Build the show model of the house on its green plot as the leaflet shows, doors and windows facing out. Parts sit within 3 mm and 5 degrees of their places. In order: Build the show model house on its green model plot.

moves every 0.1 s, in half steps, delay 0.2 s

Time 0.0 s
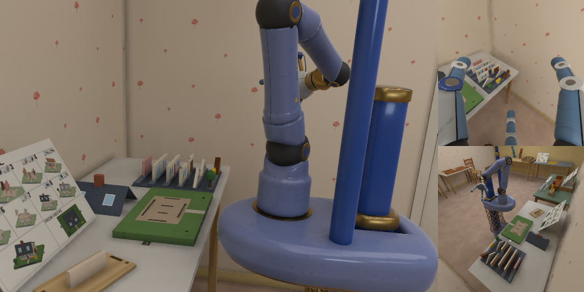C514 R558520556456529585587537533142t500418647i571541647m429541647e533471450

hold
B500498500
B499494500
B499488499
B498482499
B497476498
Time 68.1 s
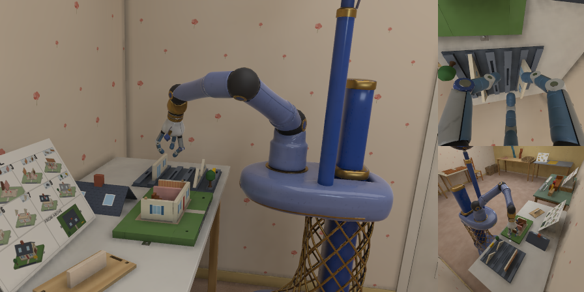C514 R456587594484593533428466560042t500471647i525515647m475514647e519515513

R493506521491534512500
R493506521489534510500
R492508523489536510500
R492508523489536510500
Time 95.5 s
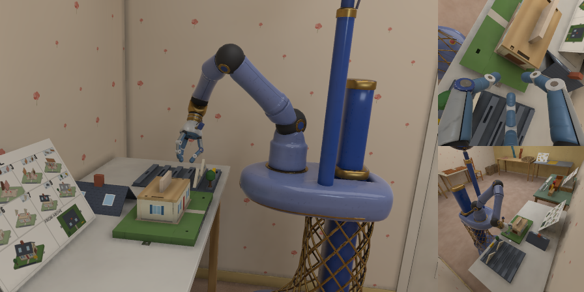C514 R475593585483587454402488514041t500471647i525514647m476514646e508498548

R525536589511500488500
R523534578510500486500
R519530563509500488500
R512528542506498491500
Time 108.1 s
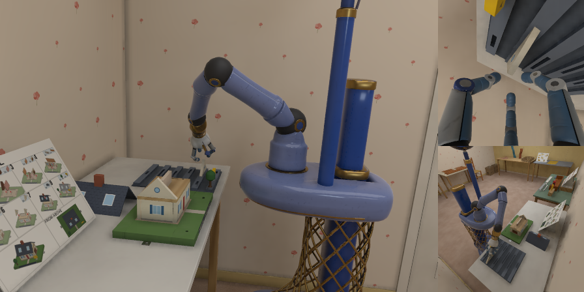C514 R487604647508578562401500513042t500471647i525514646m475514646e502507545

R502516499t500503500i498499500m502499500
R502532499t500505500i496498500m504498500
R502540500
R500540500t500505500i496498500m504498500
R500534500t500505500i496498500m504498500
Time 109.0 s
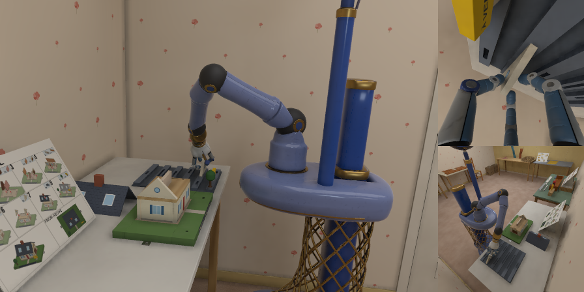C514 R487615647508578562401500513026t500480647i519511646m481511646e498513548

Rt500505500i496498500m504497500
Rt500499500i496497500m504497500
Ri501500500m504496500
Rm505496499
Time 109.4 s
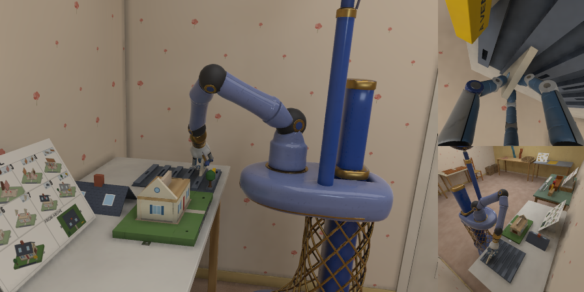C514 R487615647508578562401500513018t500484647i515510647m485510647e498513548

Rt500502499i499499499m501499499
Rt500511496i489493495m509494495
Rt500519491i479487488m518489488
Rt500523487i475485483m524484482
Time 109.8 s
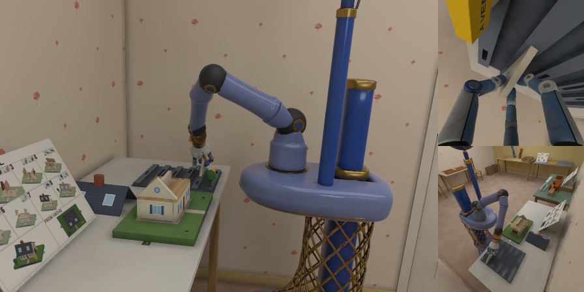C514 R487615647508578561401500513017t500482647i515509646m488508647e498513548

R500498500i482486486m519485485
R500496500t500523487i485486488m516485487
R500494500t500522488m515484487
R500492500i486485488
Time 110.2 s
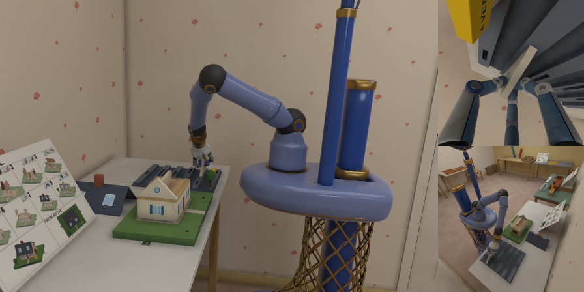C514 R487615647508578561401500513006t500485646i506507643m495507644e498512548

R499482498
R498472493500496500500m514483487
R495470472500486500500
R490474450500476500500t500523487i487484488m513482487
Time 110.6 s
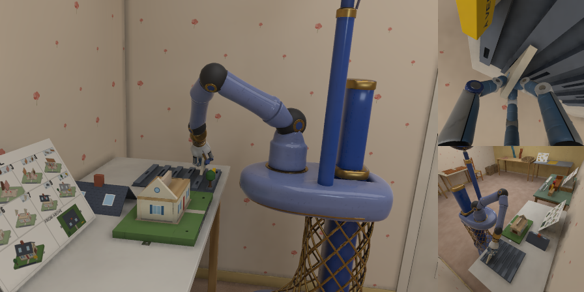C514 R487612646508578562401500512006t500484647i506506643m495506644e500510547

R488474435500468500500
R485476428500464500500
R486478426500462500500
R484478426500464498500i488484489m512482488
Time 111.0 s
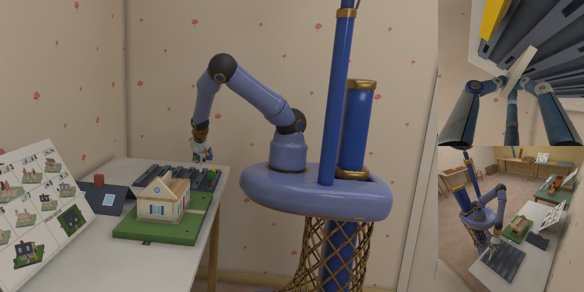C514 R484606635495579562400500493006t500484647i506506643m494506644e510499540

R484478426500464498500
R484480426500464500500
R483480428500462500500t500524486i489483489m511482488
R483480428500462500500
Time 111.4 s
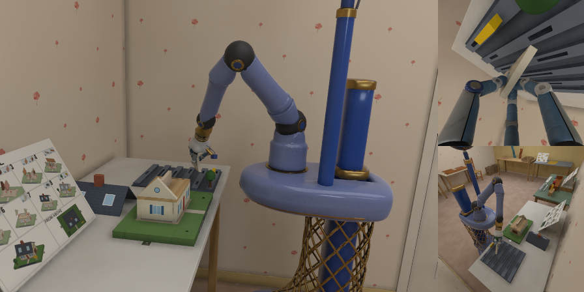C514 R480602618479578558406501465006t500484647i506506643m494506644e523491534

R483480428500464500500i490483490
R483480428500464500500m510481489
R483480428500462500500
R483480428500462500500
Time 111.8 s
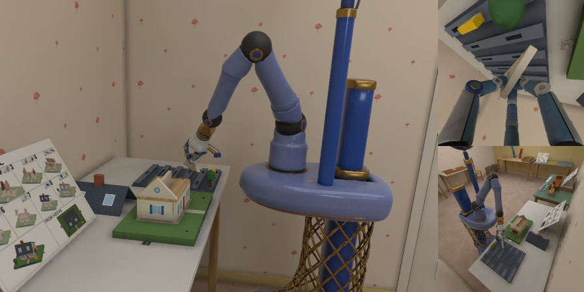C514 R476597602464578550420501441006t500484647i506506643m494506644e535484532

R483480428500462500500i492483490m509481489
R483480428500462500500
R483480430500464500500
R483480428500464500500t500525485i493483491m508481489
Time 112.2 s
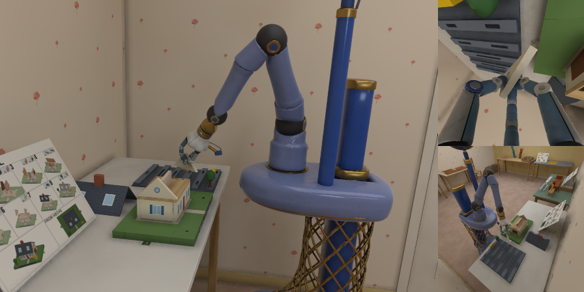C514 R472593585451578538440501420006t500484647i506506644m494506644e545479533

R483482428500462500500
R483482430500462500500
R484482434498466500500
R486484441498470500500i494482491m508481490
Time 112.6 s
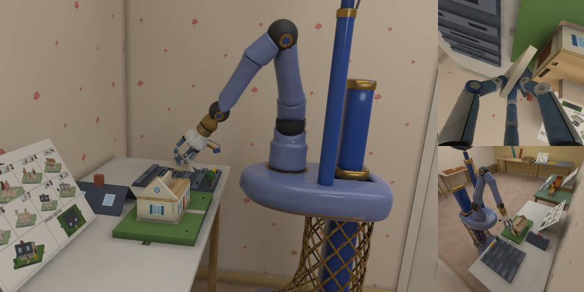C514 R468589569443578524464502407006t500484647i506505644m494505644e552475537

R490496458500478500500
R494508476500488500500e486496515
Re488498514
R500502500498498500500
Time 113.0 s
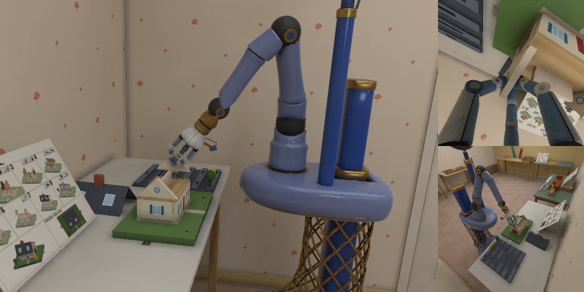C514 R465587557439579513483503401006t500483647i506505644m494505644e552473541

R502500500
hold
hold
R501506502
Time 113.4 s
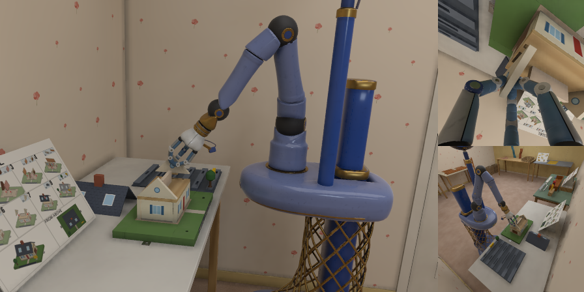C514 R465588557439579511484502401006t500483647i506505644m494505644e551473542

R501512502t500526484i495482492
R500514502
R500512500
R501508502
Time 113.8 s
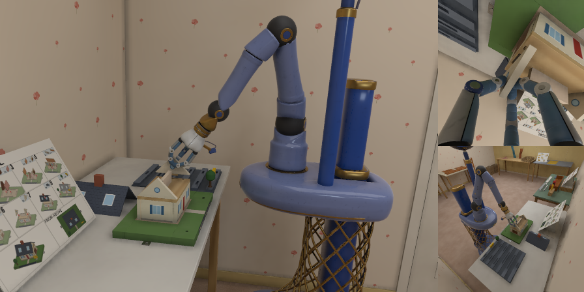C514 R465590557439579511484502401006t500483647i506505644m494505644e549474542

R501506502
R500508500
R500510498
R500510500m507482491
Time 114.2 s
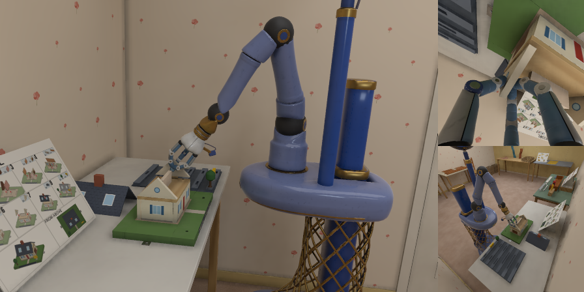C514 R465592557439579511484502401006t500483647i506505644m494505644e547474541

R500510502
R500508500
R500504500
hold
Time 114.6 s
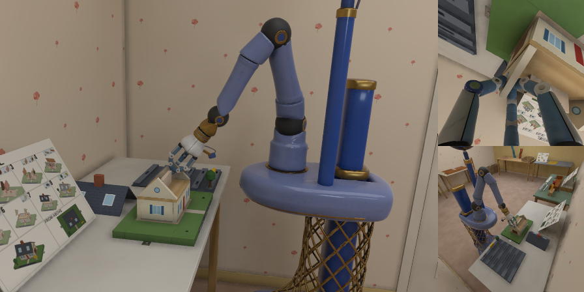C514 R465594557439579511484502401006t500483647i506505644m494505644e545475540

Rt499527483
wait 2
Rt500515493i496494497m505493496
R500502500t500500501i499500500m501500500
Rt500499500i501500500m499500500
Rt500498500i502500500m498500500
Rt500499499i502500500m498500500
Rt500498499i503501500m498501500
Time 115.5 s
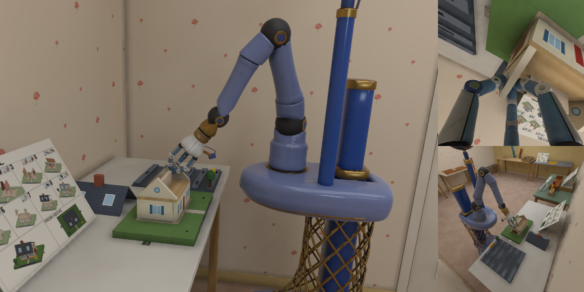C514 R465594557439579511484502401010t500481647i507506644m493506645e545476540

Rt500493499i511505501m489505501
Rt500492499i512505502m488505501
Rt500496500
R500496500m494503501
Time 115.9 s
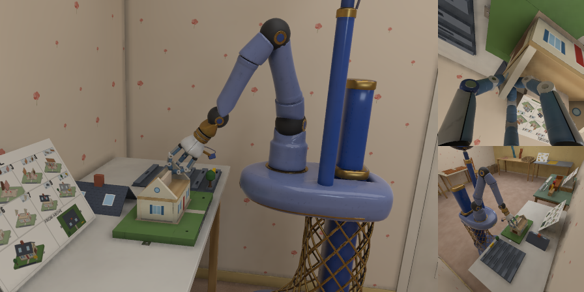C514 R465594557440579511484502401025t500475646i515509645m485510645e545476540

R500480500t500498500i507504501m493504501
R500460502
R502440500
R500422500m498501500
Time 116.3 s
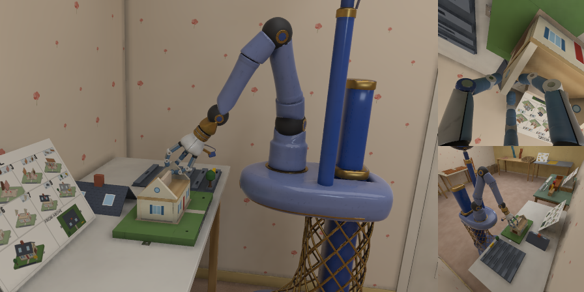C514 R465590557440579511484502401038t500472646i523513646m477514646e549474542

R500410500
R498404500
R498406500
R498412500
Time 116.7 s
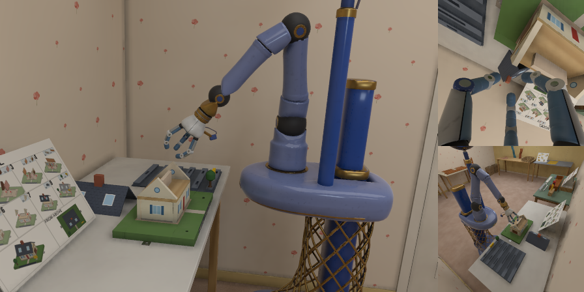C514 R465568557440579510485501401042t500471646i525515647m475515647e566469547

R498428500
R500448500
R500470500
hold
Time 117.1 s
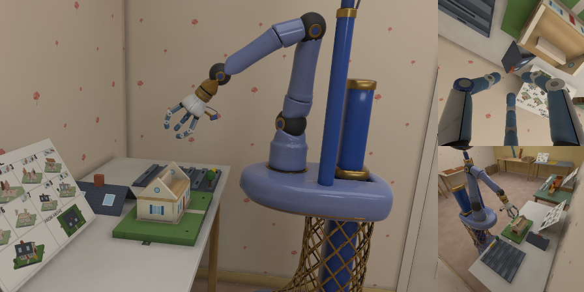C514 R465555557439579511484501401042t500471646i525515647m475515647e576469548

hold
R498498501
hold
hold
R500500498496504501500
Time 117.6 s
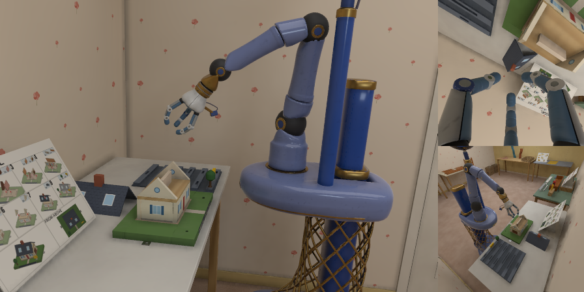C514 R465554557439579511484502401042t500471646i525515647m475515647e577469548

R500498498494508500500
R500496498491512502500e503498505
R501496496487516503500
R503496497483520504500e505496514
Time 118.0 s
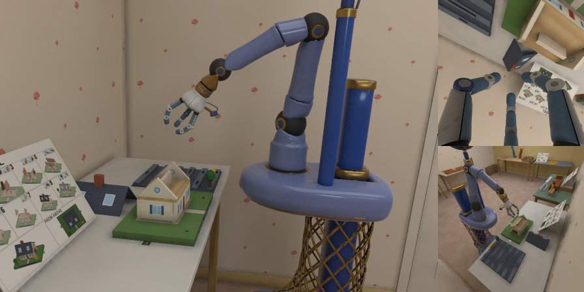C514 R465554557439579511480498402042t500471646i525515647m475515647e577469548

R503494497479524503500e504496517
R501494494476528504500e504496516
R501492494474532504500e504496516
R501492494470536505500e504496517
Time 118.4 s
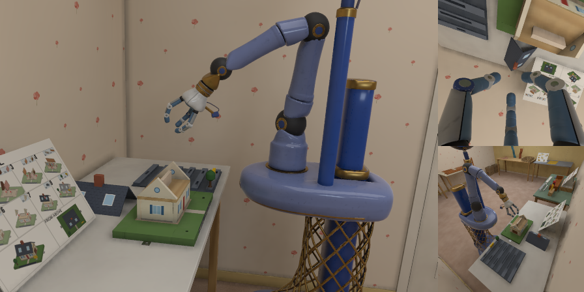C514 R466553556439578510465484408042t500471646i525515647m475515647e578468551

R503494495468538504500e503496519
R503496495466542506500e503496521
R501496494464544505500e501496521
R500496494462546505500e498498522
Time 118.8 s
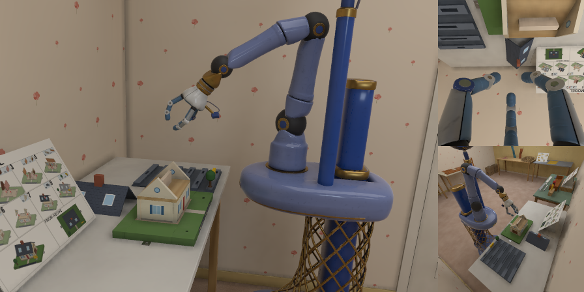C514 R466551555438578509443463427042t500471646i525515647m475515647e579468555

R500496494460550504500e496498522
R500498494458552504500e496496522
R500500494457552506500e495496521
R500500494457552506500e493496521
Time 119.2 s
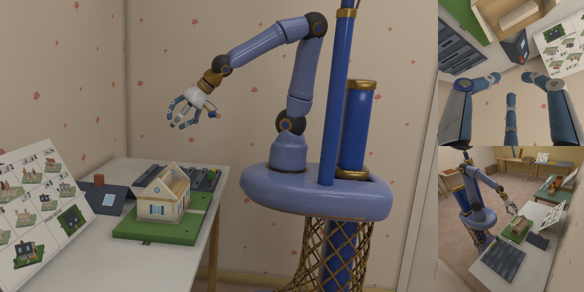C514 R467550553438578508425444466042t500471646i525515647m475515646e578467560

R498502493458554504500e491496520
R498504493458556504500e489498518
R495504495457556506500e490498516
R496504493457554506500e488498514
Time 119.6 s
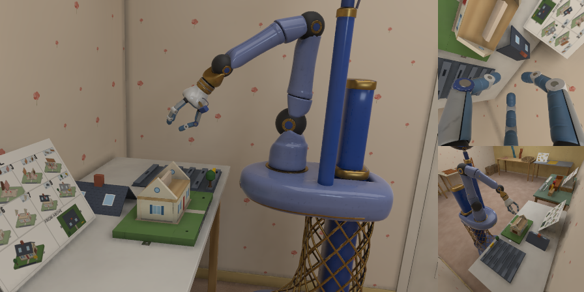C514 R466551552438578507423438517042t500471646i525515647m475515647e576466564

R496504493459552506500e488498514
R496504493461552507500
R496506493462550505500e485500509
R494506492464548505500
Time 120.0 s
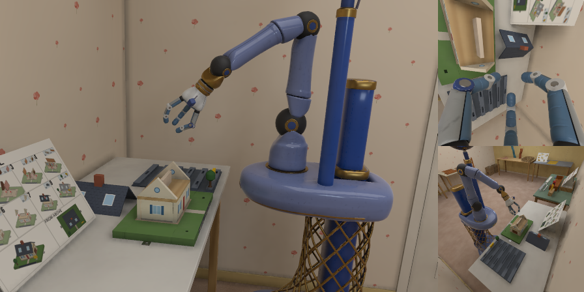C514 R465552550438578507442448563042t500471646i525515647m475515647e573466566

R494506492466546506500e485500509
R495504495467542506500e486500507
R496504493469538507500
R495504495473536508500
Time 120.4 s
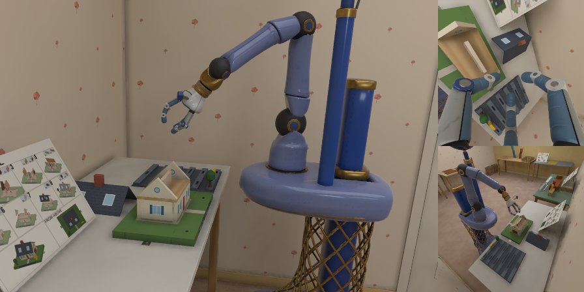C514 R464553548437577508475470592042t500471646i525515647m475515646e570466568

R493504494476534506500
R495504495478530505500e488500505
R495504495480524505500
R498502493484520504500
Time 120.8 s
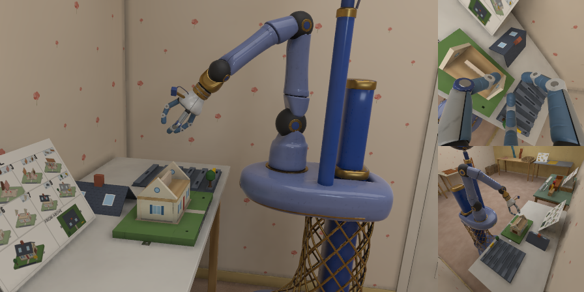C514 R463554548436576510498486599042t500471646i525515647m475515646e568466568

R497500497487518503500
R499502498489512503500
R498502500493508502500
R500500500498504501500
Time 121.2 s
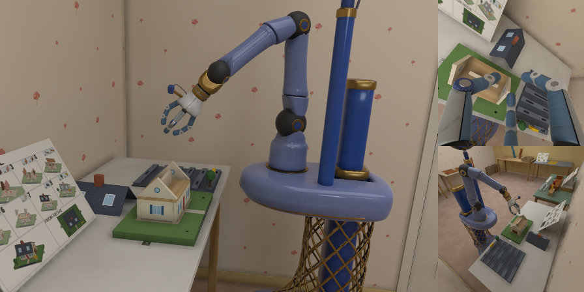C514 R462554546435575510513499599042t500471646i525515647m475515646e567466568

hold
hold
hold
B500505500
